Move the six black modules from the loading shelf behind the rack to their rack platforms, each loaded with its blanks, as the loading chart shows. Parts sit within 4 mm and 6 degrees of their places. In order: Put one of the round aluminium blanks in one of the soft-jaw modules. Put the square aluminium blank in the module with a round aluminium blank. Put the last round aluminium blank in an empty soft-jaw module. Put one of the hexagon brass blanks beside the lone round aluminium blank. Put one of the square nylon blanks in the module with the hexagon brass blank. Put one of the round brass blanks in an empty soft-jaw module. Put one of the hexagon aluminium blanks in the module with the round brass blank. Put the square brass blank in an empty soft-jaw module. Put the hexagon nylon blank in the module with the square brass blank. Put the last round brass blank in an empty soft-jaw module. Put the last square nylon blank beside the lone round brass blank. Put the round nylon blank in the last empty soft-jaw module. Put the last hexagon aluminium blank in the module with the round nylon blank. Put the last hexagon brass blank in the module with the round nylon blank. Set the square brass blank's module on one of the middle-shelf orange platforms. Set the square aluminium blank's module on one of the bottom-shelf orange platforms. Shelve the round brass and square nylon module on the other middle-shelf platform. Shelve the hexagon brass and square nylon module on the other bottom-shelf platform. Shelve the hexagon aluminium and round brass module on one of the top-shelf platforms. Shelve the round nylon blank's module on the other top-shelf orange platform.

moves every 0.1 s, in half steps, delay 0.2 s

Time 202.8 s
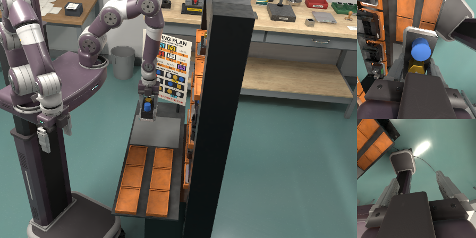C537 R414720494500600500453500412094e384615534 L484764619500600501400500505056e479636619

L514436498499500494500
L513434500501500493500
L513432500502500491500
L514430498500500490500
L521410496497500488500
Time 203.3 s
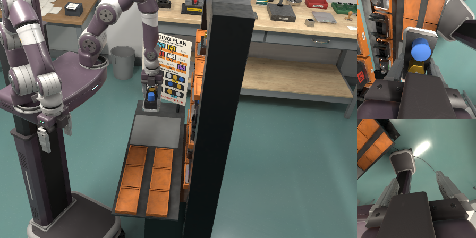C537 R415720494500600500453500412094e383615534 L488749619504600500400504505056e467623621

L530386498498500483500
L534372496498500480500e383454513
Re502496497 L531370496498500480500e387470511
L534370496498500480500e400478511
L535370497499500479500e414486509
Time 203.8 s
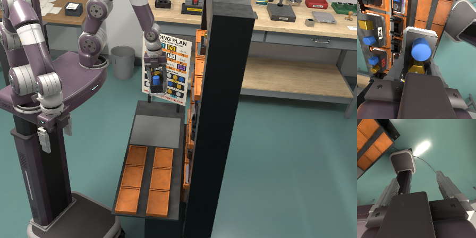C537 R415720494500600500453500412094e384615534 L495724618516599499401516505056e440611623

L536380495499500479500
L536394495499500482500
L535424497500500487500
L534452499502500491500
L521476499
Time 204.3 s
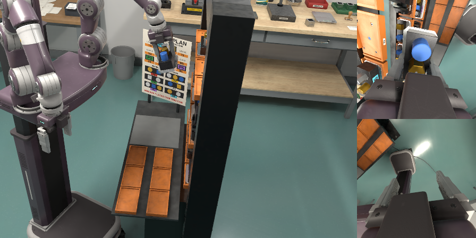C537 R414720494500600500453500412094e384614534 L504695617531595498405531504056e425608625

hold
hold
hold
hold
hold
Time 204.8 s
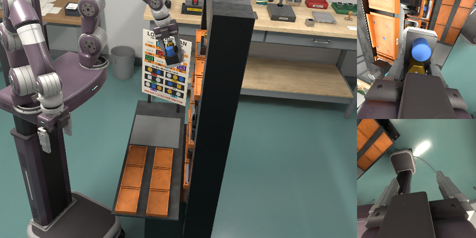C537 R415720494500600500453500412094e384614534 L509692617533594499406533505056e427608625

L516488499498500496500
L537488498
L564486496499500494500
L585486495499500492500
L596484496500500490500
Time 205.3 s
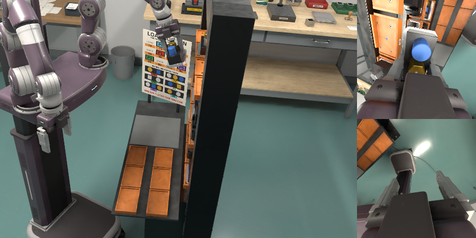C537 R414720494500600500453500412094e384614534 L514692617534594498406534504056e433609624

L596484496500500490500
L578484497499500492500
L555486497499500492500
L534492499
L517500498
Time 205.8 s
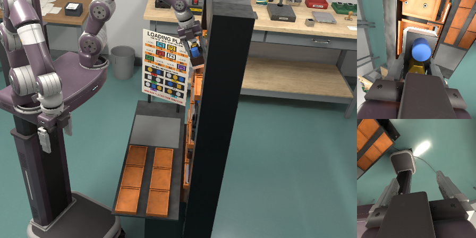C537 R415720494500600500453500412094e384614534 L538691616538592498408539504056e451614623

L504508498
L494510498
L488504499
L487494500
L490488500
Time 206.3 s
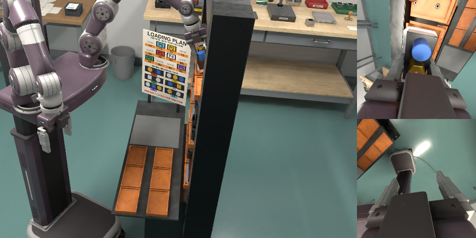C537 R415720494500600500453500412094e384614534 L543695616540591498409540504056e455615622

hold
hold
hold
hold
L491490498
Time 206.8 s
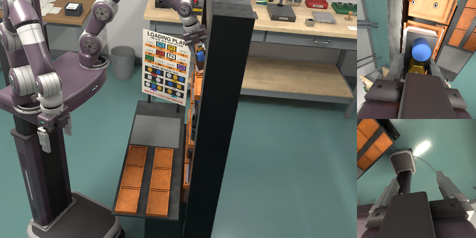C537 R415720494500600500453500412094e384614534 L542695616540591498409540504056e454615623

hold
L490490500
hold
hold
L491496498500500500505
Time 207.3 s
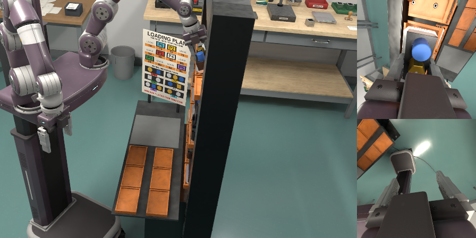C537 R415720494500600500453500412094e384614534 L542695616541591498409541504056e454615623

L493502499
L496508499
L500514500
L506522499
L508526499
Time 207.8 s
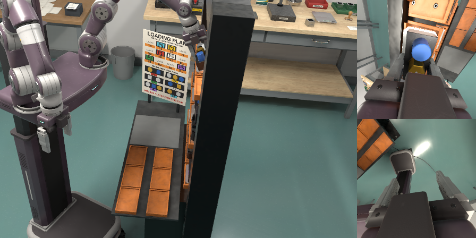C537 R414720494500600500453500412094e384614534 L542696616542591498409542504056e455615622

L511528499
L508528499500500500505
L506526499500500500505
L503512500
L500504500500500500505
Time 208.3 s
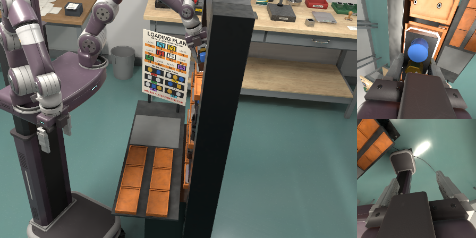C537 R414720494500600500453500412094e384614534 L545698615541591498409541504060e458617622

L500506500500500500515
L498504499500500497510
L494498501
L489486501
L486476502500500500513
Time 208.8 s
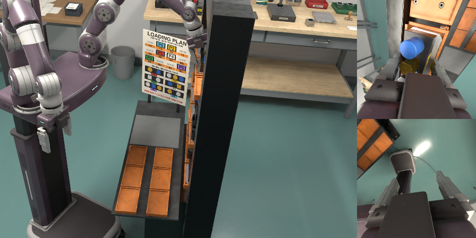C537 R414720494500600500453500412094e384614534 L545700615540592498409540504074e459617622

L479458501
L473446502
L479462501
hold
hold
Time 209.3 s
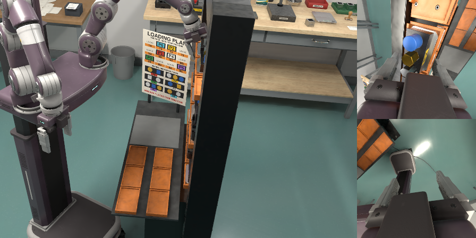C537 R414720494500600500453500412094e384614534 L541690616541591498409541504084e452614623

hold
hold
hold
L499498502
hold
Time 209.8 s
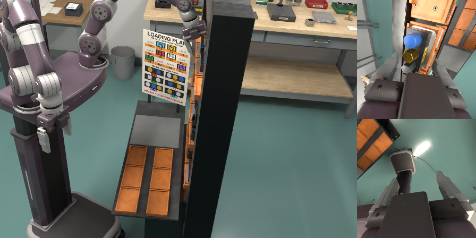C537 R415720494500600500453500412094e384614534 L541690615541591498409541504084e452614623

hold
L499498502
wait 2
L479496501
L455492503500500503500
L426486504501500506500
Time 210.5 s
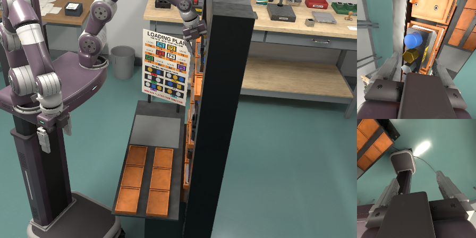C537 R414720494500600500453500412094e384614534 L541690616541591498409541504084e452614623

L405484505499500507510
L394484506499500507500
L393486508501500508500
L395488507501500508500
L402492505
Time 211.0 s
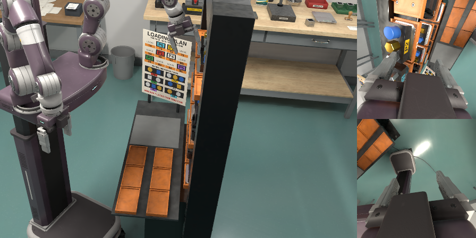C537 R414720494500600500453500412094e384614534 L519687617537593498407537504094e431609625

L424496504499500504500
L445498503
L472500501
L492500501
hold
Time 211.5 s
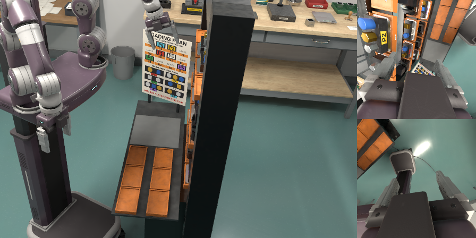C537 R414720494500600500453500412094e384614534 L499685618535594498406535504094e414608626

hold
hold
hold
hold
hold
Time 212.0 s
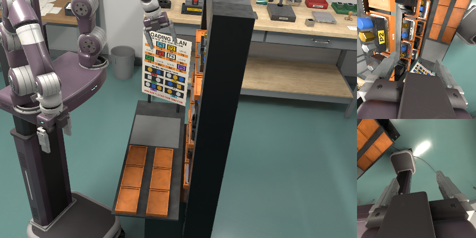C537 R414720494500600500453500412094e384614534 L499686618534594498406534504094e414608626

hold
hold
hold
hold
hold
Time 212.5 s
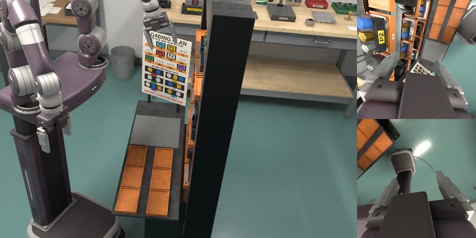C537 R414720494500600500453500412094e384614534 L499686618534594498406534504094e414608626

hold
hold
hold
hold
hold
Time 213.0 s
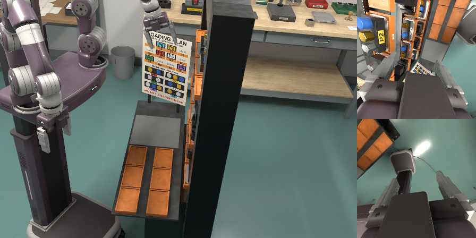C537 R414720494500600500453500412094e384614534 L499686618534594498406534504094e414608626

done
